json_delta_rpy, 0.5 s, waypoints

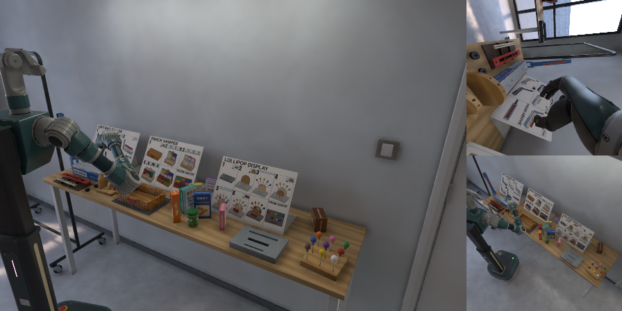R 555 -24 262, 74 6 -67, 7 98 17, 44, tips 15 18 124, 24 76 126, 6 78 125, -10 40 66, -21 40 60. Base. Camera -973 -1057 884, 91 18 -36, 20 -98 1

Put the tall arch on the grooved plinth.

{"arm": {"position": {"x": 15.9, "y": 34.7, "z": -40.0}, "rotation": {"roll": 0.1, "pitch": -0.1, "yaw": 0.0}, "grip": 0.42, "thumb": {"thumb_x": 0.0, "thumb_y": 2.0, "thumb_z": -0.2}, "index": {"index_x": 0.0, "index_y": -0.9, "index_z": -0.2}, "middle": {"middle_x": 0.0, "middle_y": -3.9, "middle_z": 0.0}, "ring": {"ring_x": -0.1, "ring_y": -0.1, "ring_z": 0.2}, "little": {"little_x": 0.0, "little_y": -1.0, "little_z": 0.0}}, "base": {"forward": -0.1, "left": -0.2, "turn_left": 0.0}}
